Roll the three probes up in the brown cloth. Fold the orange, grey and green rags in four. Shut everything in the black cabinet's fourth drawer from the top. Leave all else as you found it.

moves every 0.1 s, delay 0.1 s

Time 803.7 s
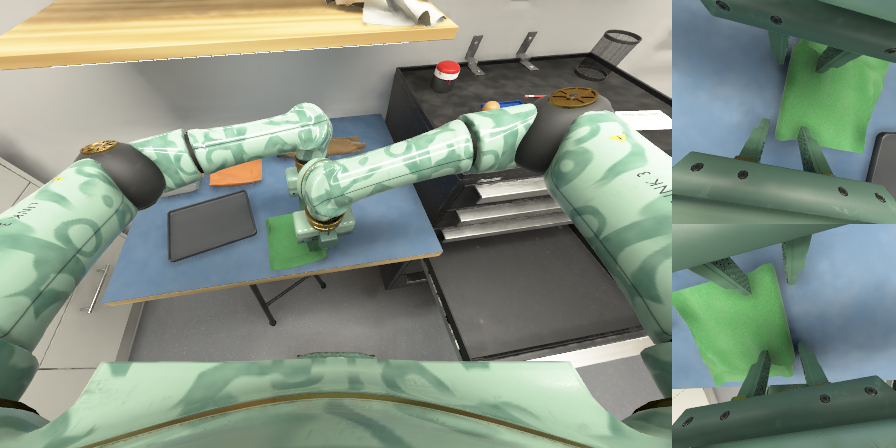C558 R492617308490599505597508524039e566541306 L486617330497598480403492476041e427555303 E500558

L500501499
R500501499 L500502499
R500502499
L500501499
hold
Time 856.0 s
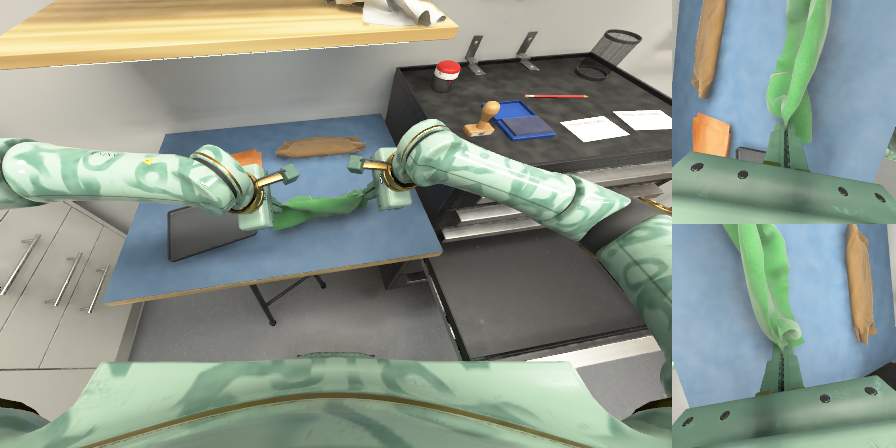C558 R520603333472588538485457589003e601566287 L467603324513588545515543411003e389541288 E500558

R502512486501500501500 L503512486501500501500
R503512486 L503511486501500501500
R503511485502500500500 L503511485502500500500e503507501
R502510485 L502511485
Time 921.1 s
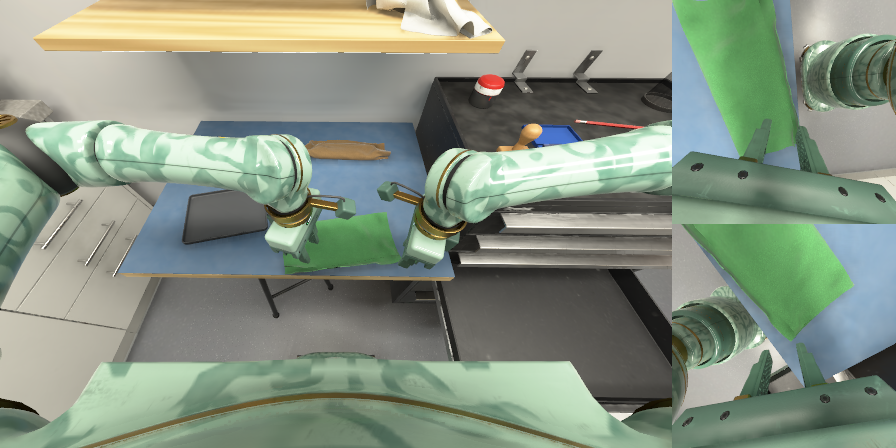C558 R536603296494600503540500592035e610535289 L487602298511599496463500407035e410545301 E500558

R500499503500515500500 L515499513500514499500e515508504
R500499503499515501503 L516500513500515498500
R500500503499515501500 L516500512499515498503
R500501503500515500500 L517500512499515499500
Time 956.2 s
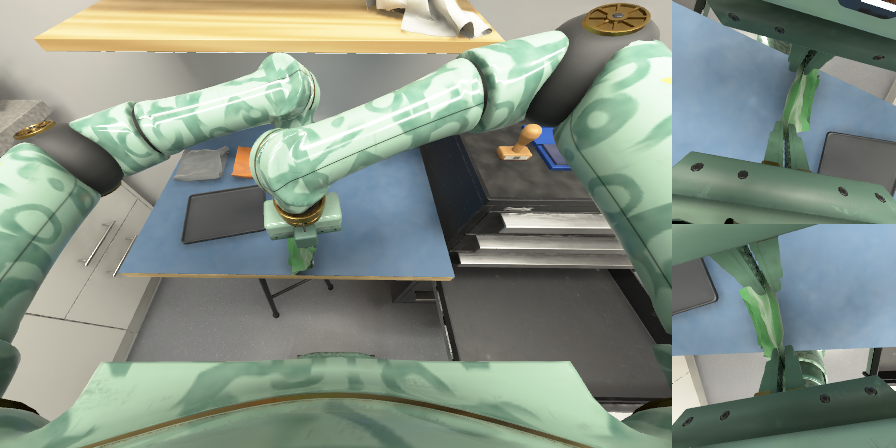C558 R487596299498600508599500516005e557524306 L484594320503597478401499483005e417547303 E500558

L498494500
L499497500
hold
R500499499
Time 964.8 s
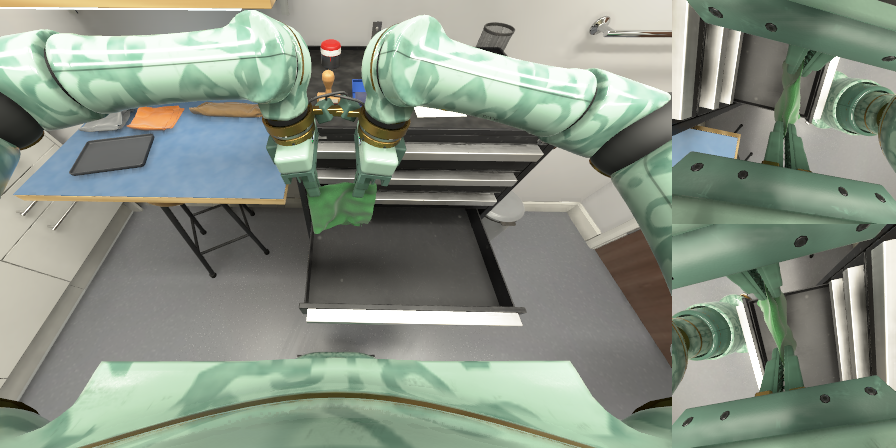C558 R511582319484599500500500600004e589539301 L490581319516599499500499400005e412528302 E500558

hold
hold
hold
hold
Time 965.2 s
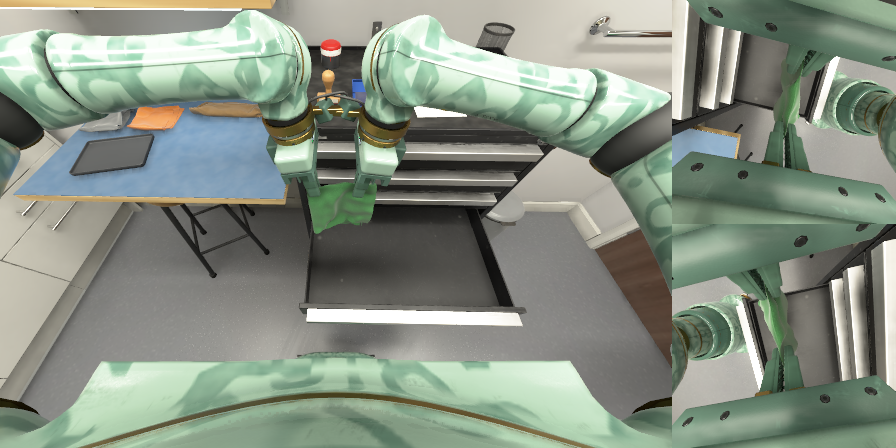C558 R511582319484599500500500600004e589539301 L490581319516599499500499400005e412528302 E500558

hold
hold
hold
hold
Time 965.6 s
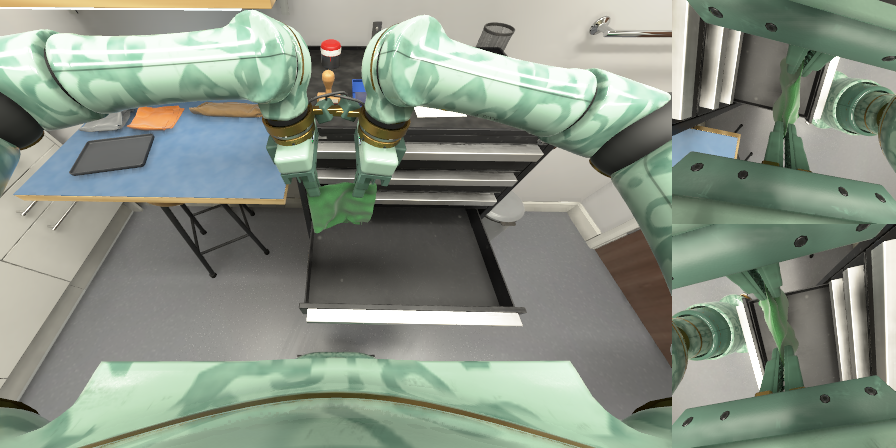C558 R511582319484599500500500600004e589539301 L490581319516599499500499400005e412528302 E500558

hold
hold
R500506496 L500506496
R500513493 L500513493
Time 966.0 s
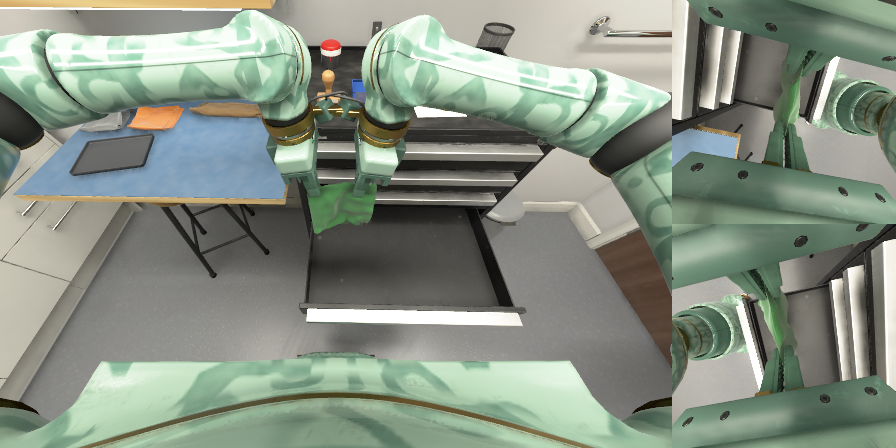C558 R511582319484599500500500600004e589539301 L490582319516599499500499400005e412528302 E500558

R501522489 L500522489
R501528486500501500500 L501527487
R501531485 L501530486501501500500
R501531485 L500531486
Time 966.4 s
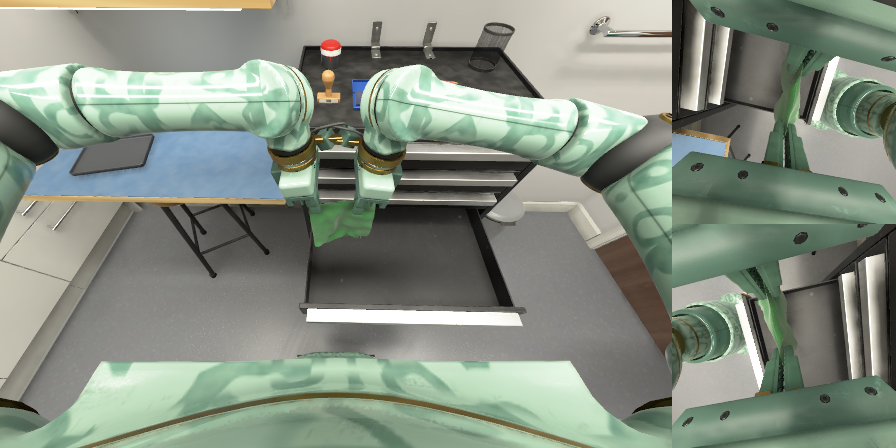C558 R511593314484599500501500600004e590544300 L490592315515599499500499400005e411533302 E500558

R501531486 L500531486
R501531487 L501531486
R501531487 L501532486
R501532487 L501532487
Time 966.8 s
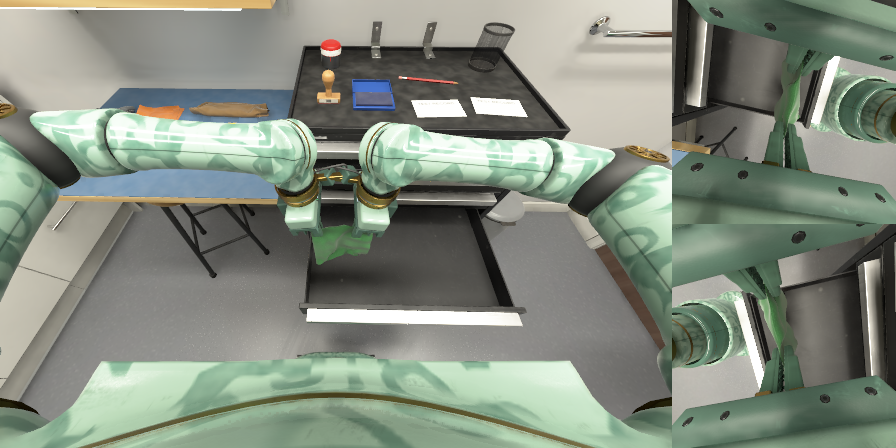C558 R512606309484599500501500600004e591553298 L490605309515599500499500400005e411542302 E500558

R501532487e502526489 L501531488
R501532488 L501532488
R501531489 L501532489
R501532489 L501532489
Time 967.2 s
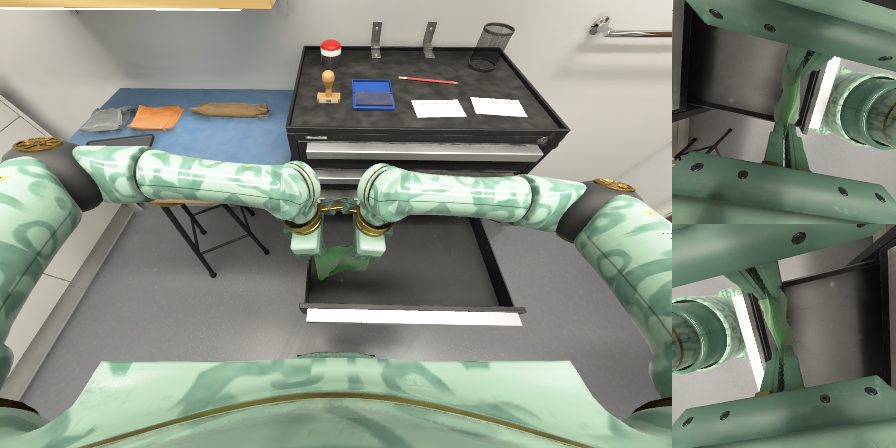C558 R512620304485599500501500600004e592564294 L491619304515599500499500400005e412551300 E500558

R501532489 L501532489
R501530490 L501530490
R501525492 L501525492
R501518494 L501518494
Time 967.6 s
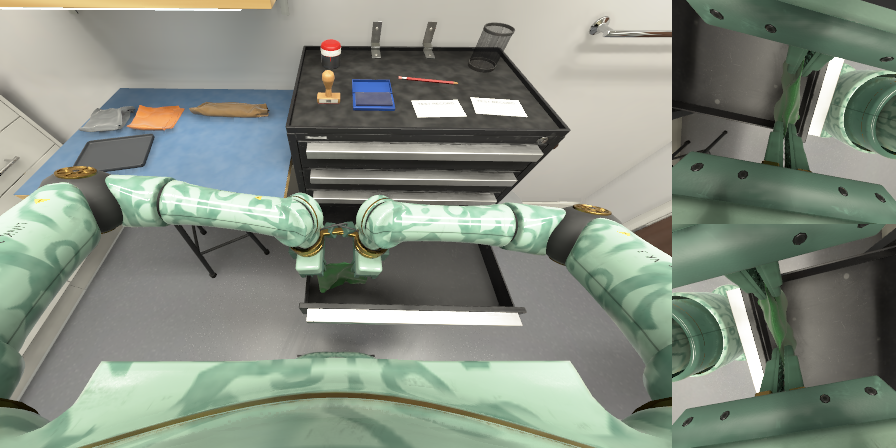C558 R513634299485599500501500600004e592572289 L491633300515599500499500400005e413561297 E500558

R501510497 L501510496
R500503499500501500500
hold
hold
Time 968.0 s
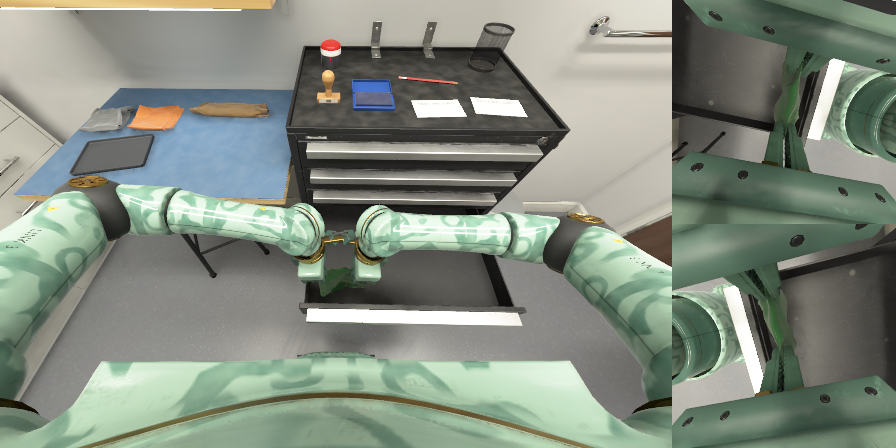C558 R513638298485599500502500600004e592575287 L492637299515599500499500400005e414564296 E500558

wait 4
R500502498 L499503498
R500505496 L499506497
R500509495 L500510496
R500512494 L500512494500501499500
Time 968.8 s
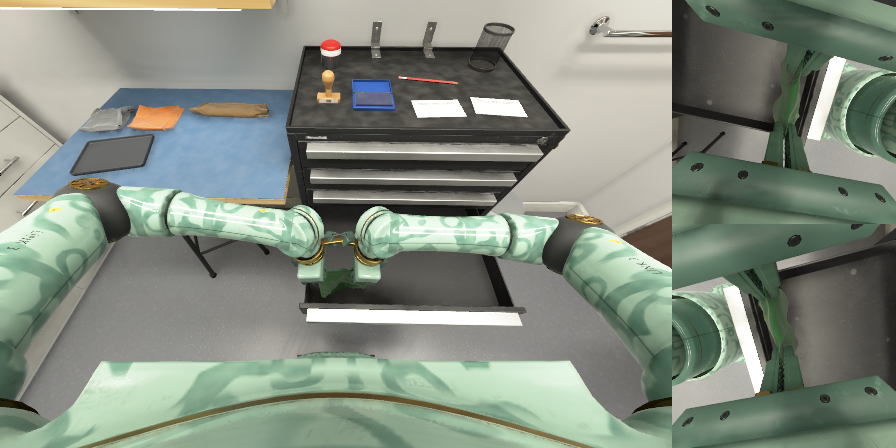C558 R513639298485599500502500600004e592576286 L491638298515599500499500400005e413565296 E500558

R500513493500500501500 L500514493
R500513493 L500514493
R501513493 L500514494499500500500
R501513494499499500500 L500514494
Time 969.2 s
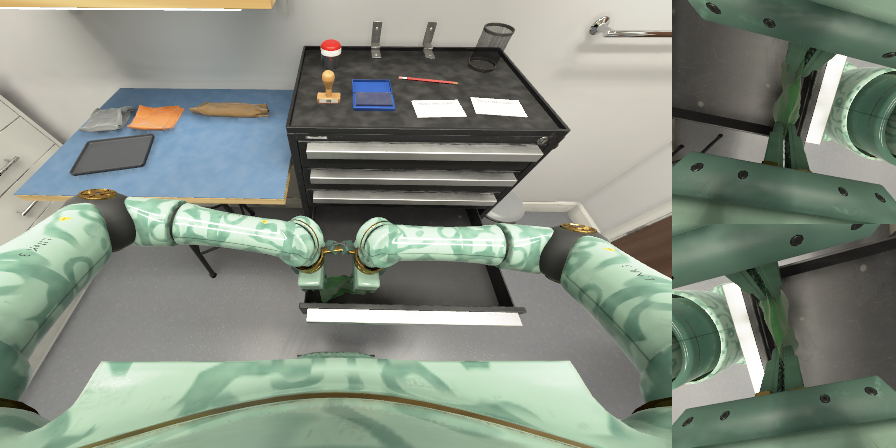C558 R513644295484599500502500600004e592579284 L491644296516599500498500400005e414569294 E500558

R500513497498499500500 L500513497498500500500
R500512502497500500500 L500512501497500500500
R500512507497501500500 L500511507496500500500
R500511511497500500500 L500511511496500500500
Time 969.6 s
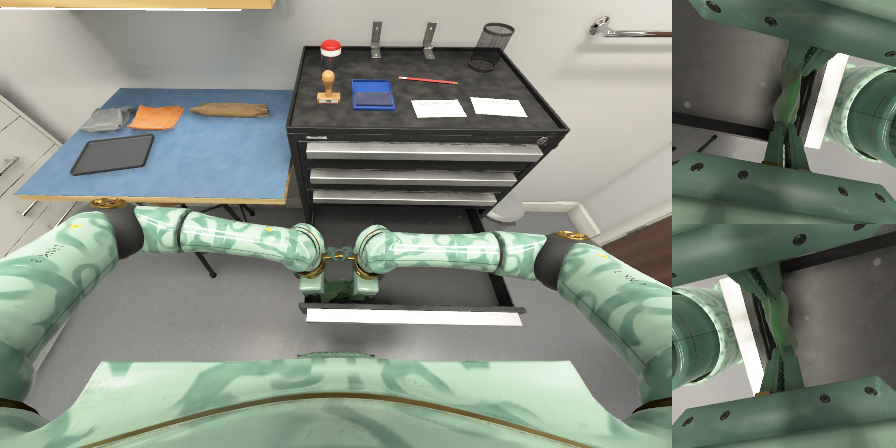C558 R513650294484599497501503600004e591581282 L491650295516599496498497400005e415572292 E500558

R500510512497500501500 L500510511497500500500
R500509511497500501500 L500510511497500500500
R499509510497500500500 L500510511497500500500
R500509511497500500500 L500509511
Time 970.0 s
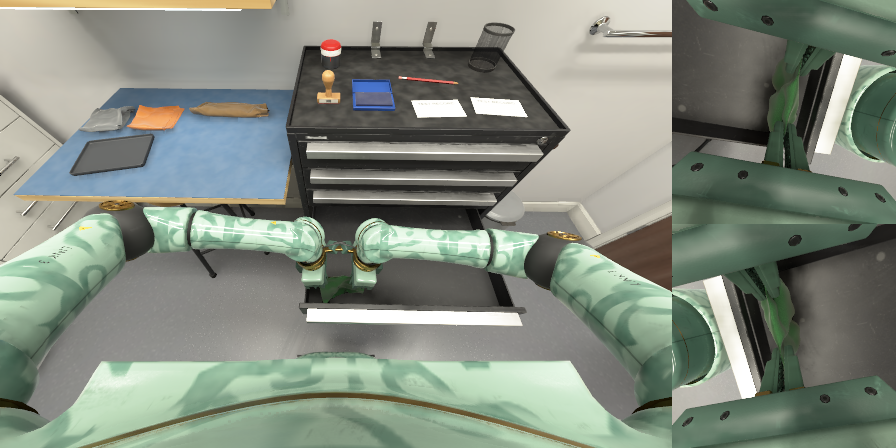C558 R513655299483598492502508600004e589582283 L491654299516598491498491400005e417574292 E500558

R500509512497500500500 L500508511498500500500
R500508512498500500500 L500508512497500500500
R500508512498500500500 L500509512497499500500
R500509512497500500500 L500509511498500500500
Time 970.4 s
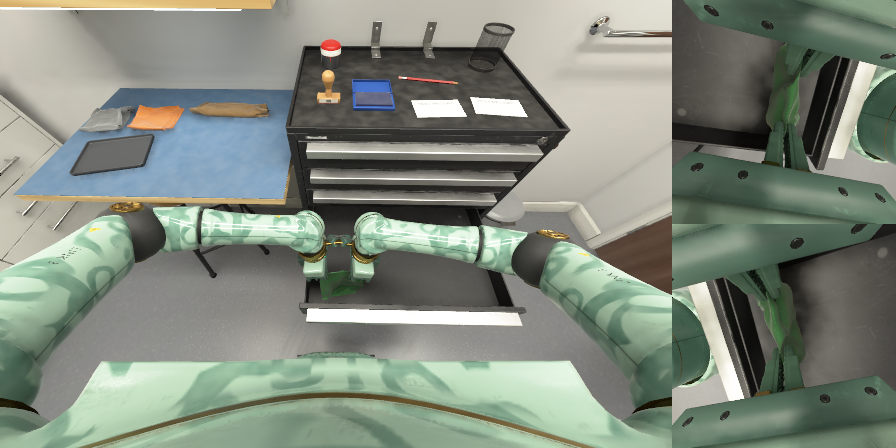C558 R513659304484598488502512599004e585583284 L491658304516598487498487401005e420575293 E500558

R500509511497500500500 L500509511498500500500
R500509511498500500500 L500509511498500500500
R500509511498500500500 L500509511498500500500
R500509511 L500509511498500500500
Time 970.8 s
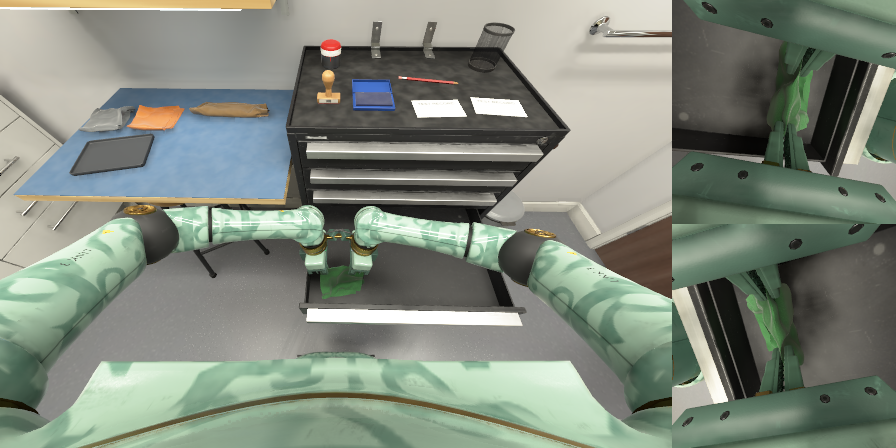C558 R513663309484597484502517599004e581584285 L491662309516597483498483401005e424577292 E500558

R499509511499500500500 L500510511498500500500
R500510510498500500500 L500510510498500500500
R500510510498500500500 L500510510498500500500
R500509511498500500500 L500510511
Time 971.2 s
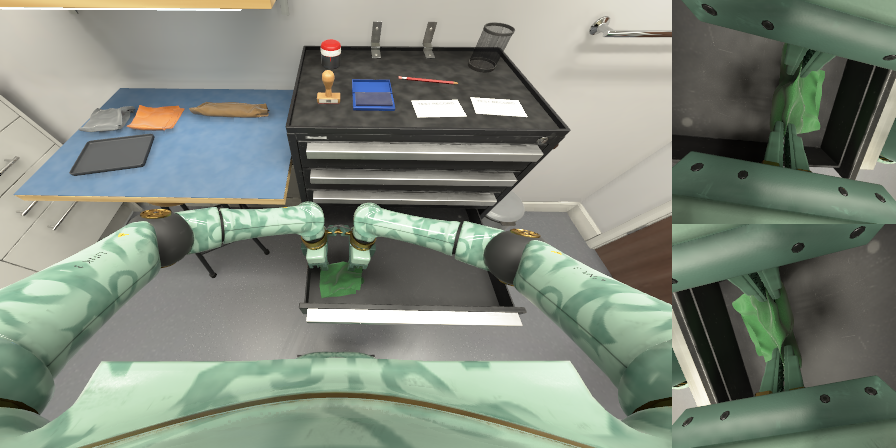C558 R513667313484597481502520598004e575585286 L491667314516597480498480402005e429579292 E500558

R500507509 L500508509499500500500
R500505506499500500500 L500505505
R500503503 L500502503
L500500501500499500500
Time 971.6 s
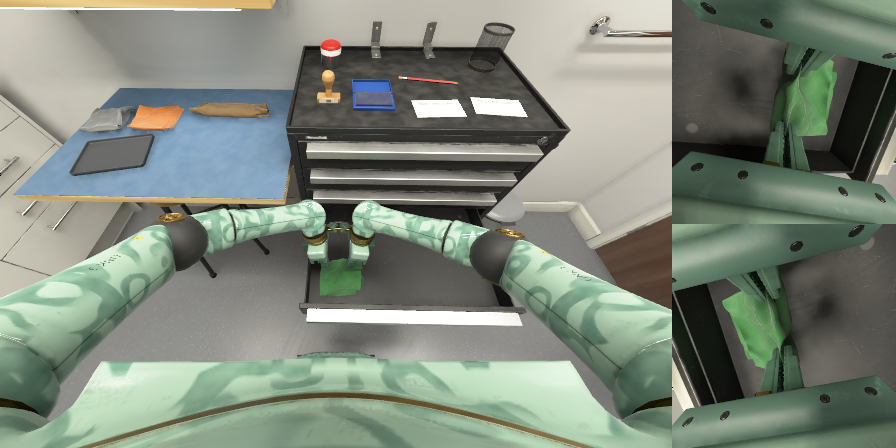C558 R513671317484596478502522597004e570586286 L491670318516596478497478403005e434581291 E500558

hold
hold
R500501502 L500501501
R500502504 L500503503
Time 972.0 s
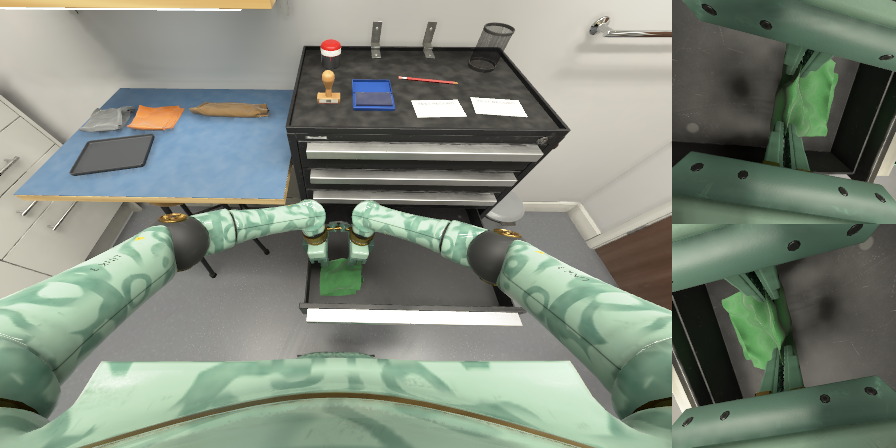C558 R513671318484596478502522597004e569586286 L491671318516596478498478403005e434581291 E500558

R500504507501500500500 L501505505
R500506509 L501506507501500501500
R499507510501500500500 L500507508
R500507510 L500507508
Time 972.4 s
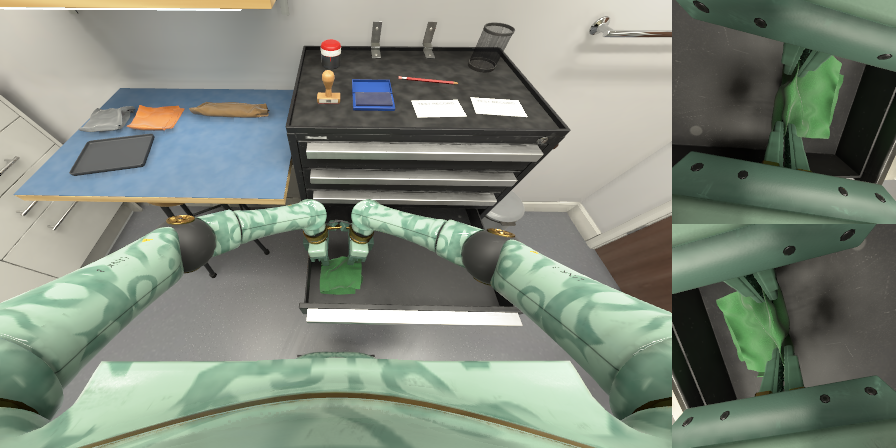C558 R513673320484596479502522598004e566586286 L492673320515596478498478403005e438582291 E500558

R500507510502500500500 L500507508502500500500
R500507510503500500500 L500507507
R500507510503500499500 L500508508502500500500
R499507509504500499500 L500508508503500500500
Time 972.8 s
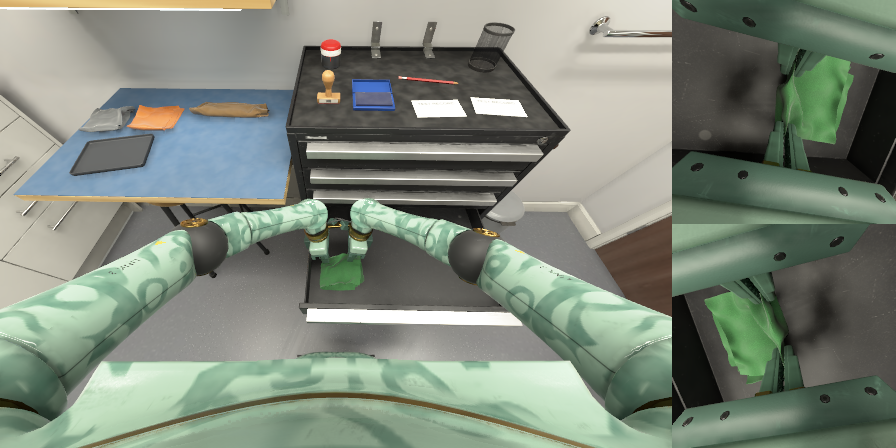C558 R513677325484597481502520598004e560586287 L492676324515597479498479402005e443583290 E500558

R500505508504500500500 L500506506
R501504506 L500505504502500500500
R501502503501500500500
hold
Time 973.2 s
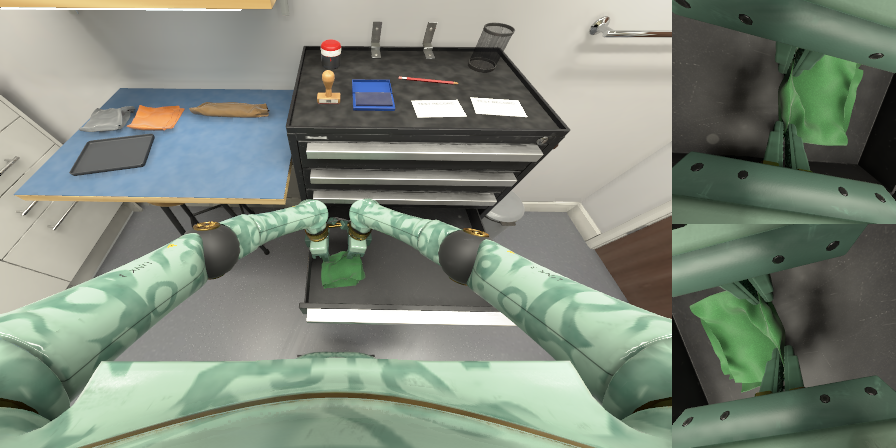C558 R513679328484597484502516599004e556586287 L492678326515597482498482402005e448583289 E500558

L499501500
hold
hold
R499500501 L500501501
R499499502501500500510 L500500501501500501506
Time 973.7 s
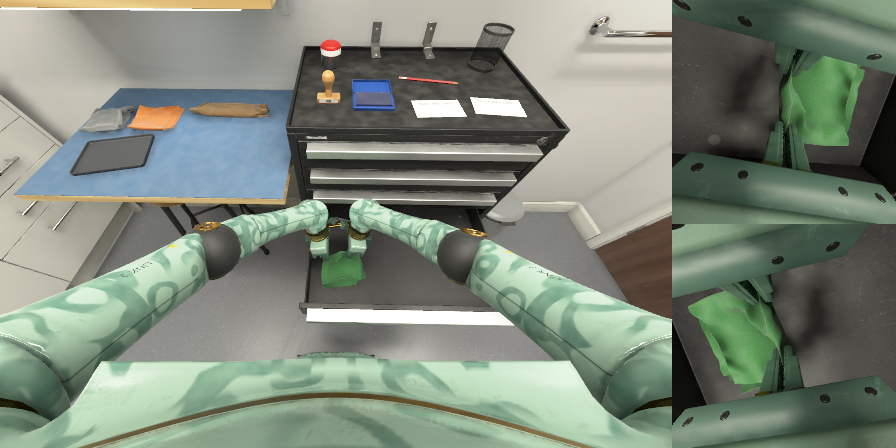C558 R513679328484598485502516599004e556586287 L492679327516597482498483402006e448583289 E500558

R500498502501500500507 L499500502
R501498502501500500506 L499499502501500500506
R500497503501500500500 L500498503502500500500
R500498504502500500506 L500498503502499500506
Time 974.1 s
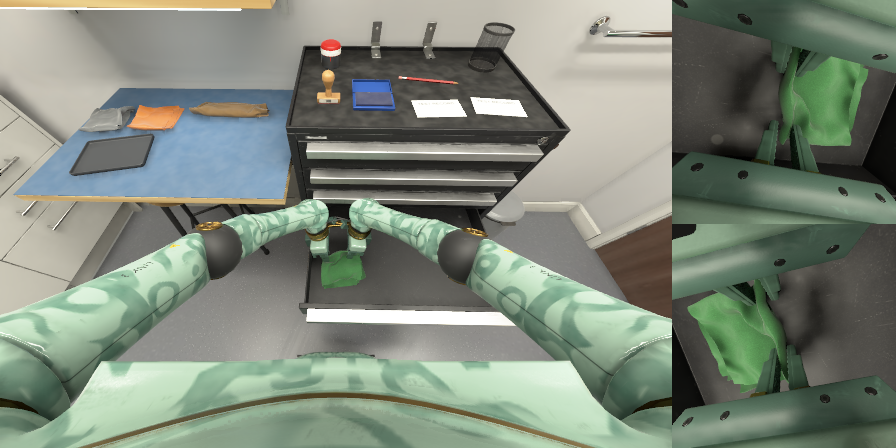C558 R513679329484598486502515599018e556586287 L491679327515597483498483401018e448583289 E500558

R500498504502500500500 L500499503502499500500
R500499503502500500504 L500499503502500500503
R499499502502500500500 L500499503502500500500
R500499502502500500500
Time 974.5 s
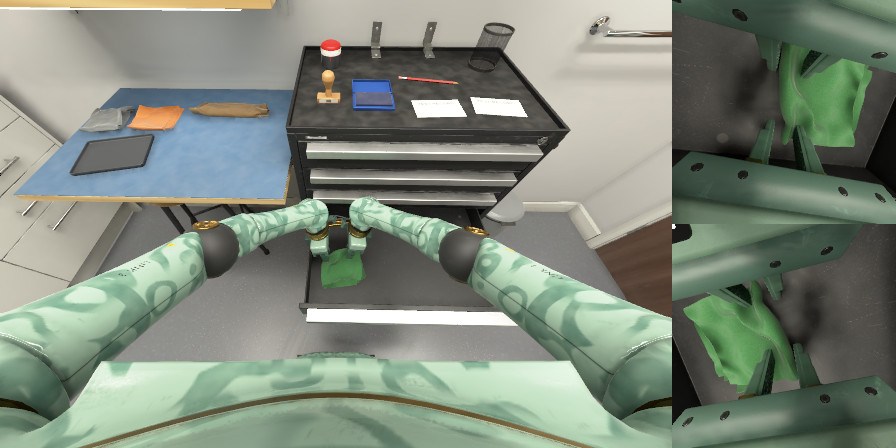C558 R513678331484598488502512599028e556585287 L491678329515598486499486401027e447583289 E500558

L500499501501500500500
L500499500
hold
hold
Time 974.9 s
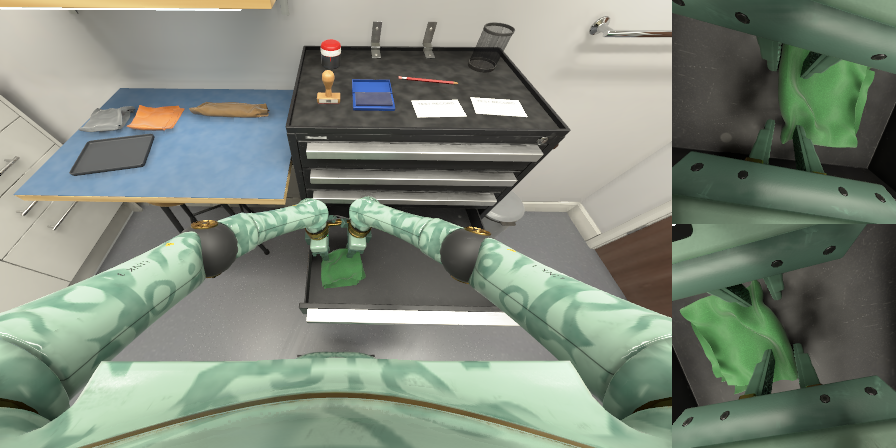C558 R513678331484598490502510599028e557585287 L491678329515598488499488401027e447583289 E500558

R500500501501500500500 L500500501501500500500
R500500503503500500500 L500500503503500500500
R500500505506500500500 L500499505505501499500
R500500507507500500500 L500499506506501499500
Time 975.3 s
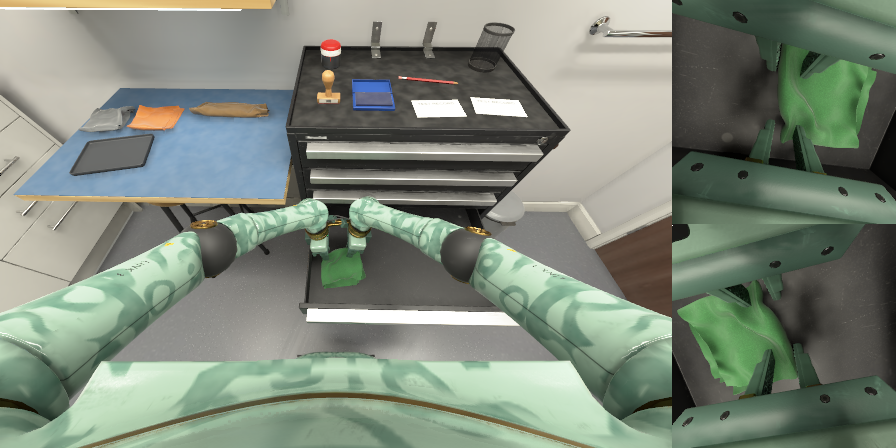C558 R513678332484598492502508600028e557585287 L491678330515598490499490401027e446583289 E500558

R500500508507500500500 L500499507506500500500
R501499508507500500500 L500499507506500500500
R501499508507500500500 L500499507506500500500
R500499508507500500500 L500500507505500499500
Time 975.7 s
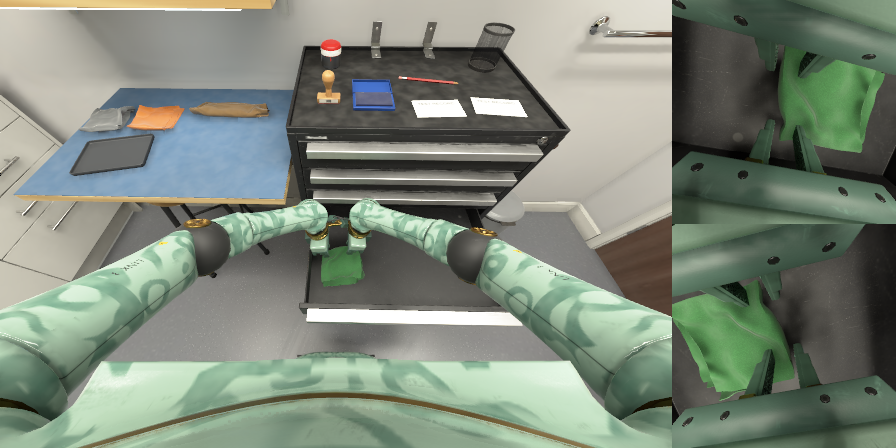C558 R513678335484599502502498600028e561586287 L492678333515599498498498400027e443583290 E500558

R499500506506500500500 L500500506504500499500
R500500504504500500500 L500500504504500500500
L500499502
R500499501
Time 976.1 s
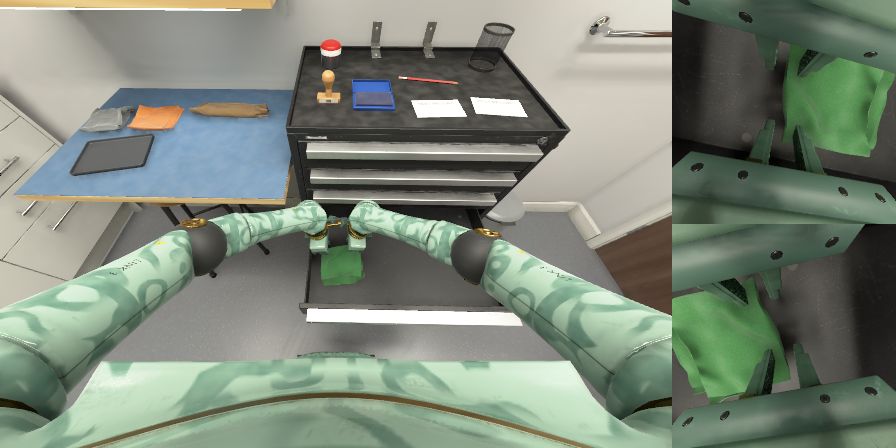C558 R513678338485598510501490600028e562586286 L491678336516599504498505400027e442583290 E500558

hold
hold
R501493498501500500500 L500494499501500500500
R501486496502500500503 L500487498502500500503
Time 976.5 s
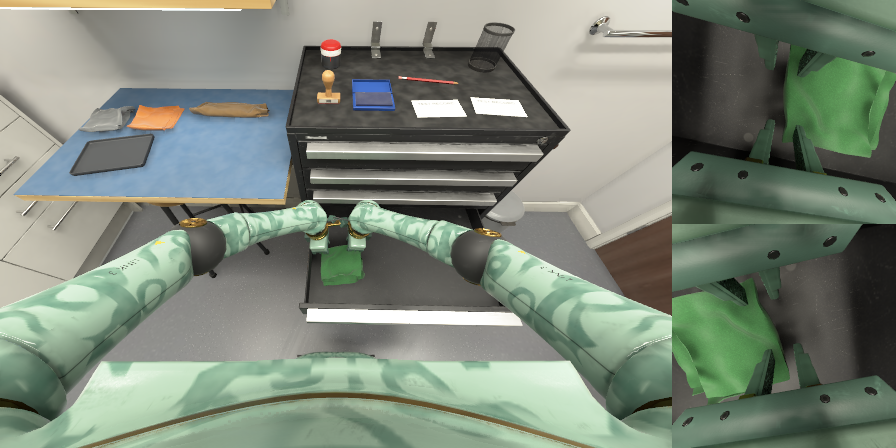C558 R513678338485598510502490599028e562586287 L491678336516599505498506400027e442583290 E500558

R501479494502500500500 L499479496503499500500e478487509
R501474491502500500500 L499474494503499500503e475484510
R502472489502500500500 L498472492503500500500e475484509
R502472488e524489504 L498473491
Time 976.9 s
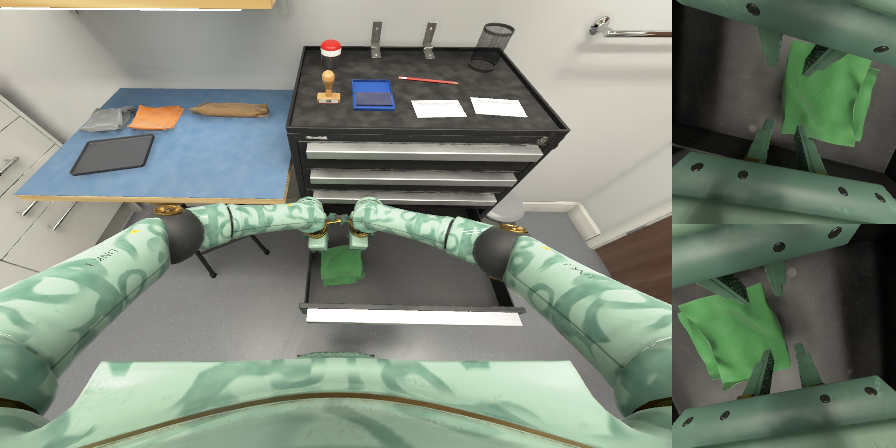C558 R514668336485598514502486599031e572584287 L491668334516598510499510401031e433578293 E500558

R501472487e520488504 L499473490501500500500
R501473486499500500503e518489503 L499472489501500500503
R502473485 L499472488
R502474485 L499474487501500500500
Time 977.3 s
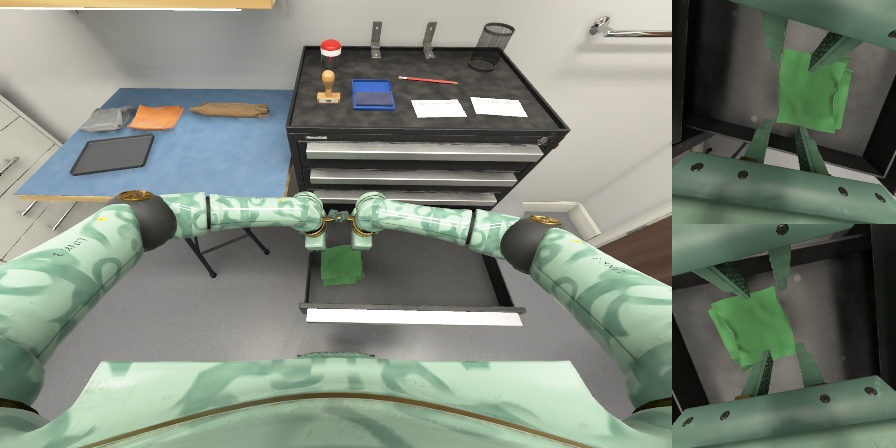C558 R514656330484598515502485599034e581579289 L491657330516598512499513401034e424571296 E500558

R501479487 L499479489
R500485490 L499485491
R500492494 L500491495
hold
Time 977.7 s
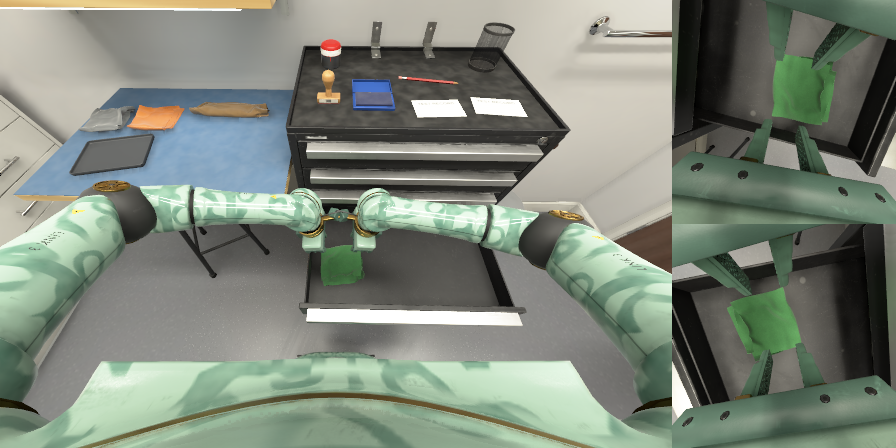C558 R515648326484598515502485599034e586576289 L490649325516598513499514401034e419567297 E500558

hold
hold
R499490498501499500503 L500491498502500501503
R498479497503499499507 L500480497503500501507
R496468497504500499500 L500467497504499501500
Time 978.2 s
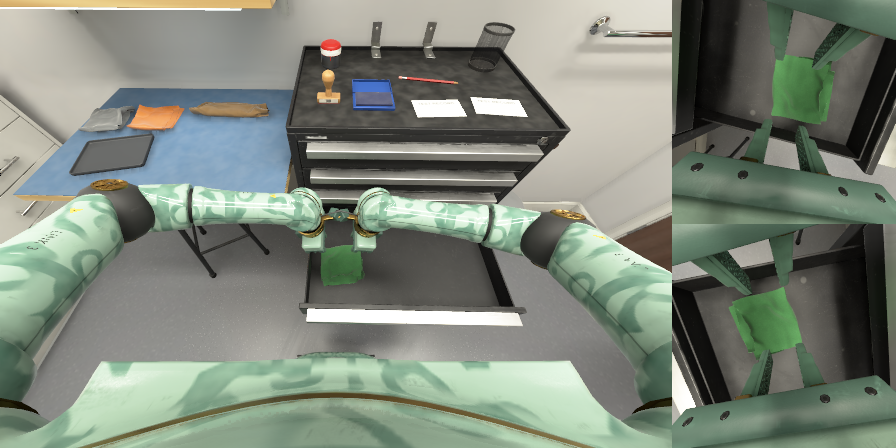C558 R515647325484598515501485599034e587575289 L490647325515598514499514401037e418566297 E500558

R495460497505500498511 L500459497505499502503
R497456498506499498500 L499456498506499502500
R497455500506499498500 L499455500507499502500
R498455503507499499500 L500455503508499501500
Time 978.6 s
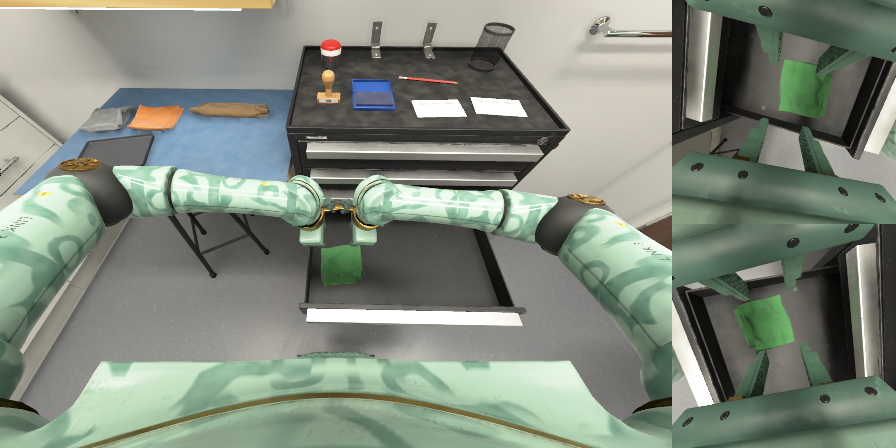C558 R513631324486597522500478598044e589569292 L490631324513597522499522402044e415558299 E500558

R498455506508500499500 L500455506508500501500
R498456509509500499500 L499456509508500501500
R498457511508500500500 L498457512508500501500
R499464511507500500500 L498464511507500500500
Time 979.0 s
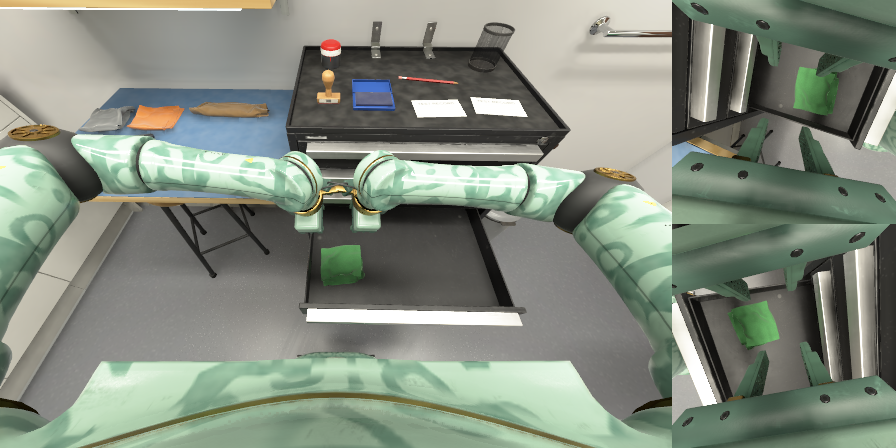C558 R512612327488594533500467594045e590560296 L490612326512594533500533406044e413547302 E500558

R500475509505500500500 L499474509505500500500
R499487505 L500486505503500500500
R500495502501500500500
hold
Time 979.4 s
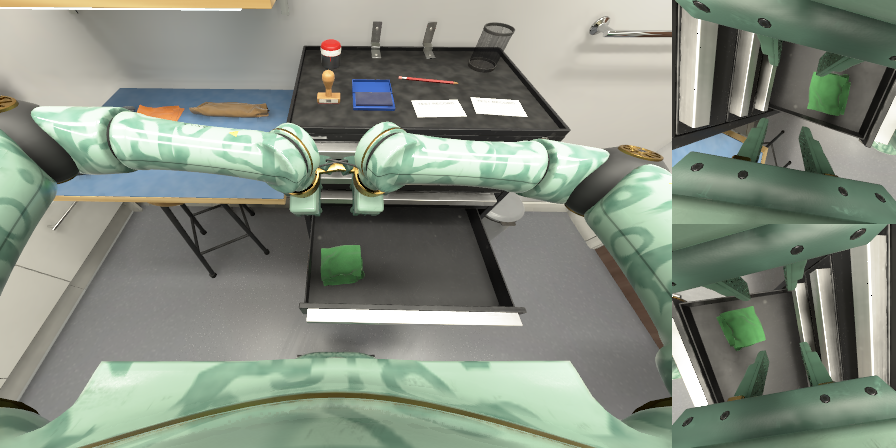C558 R512601330487591540500460592045e590553298 L489601330512591540500541409044e412540302 E500558

hold
hold
B500507500
B501520500
B502533500
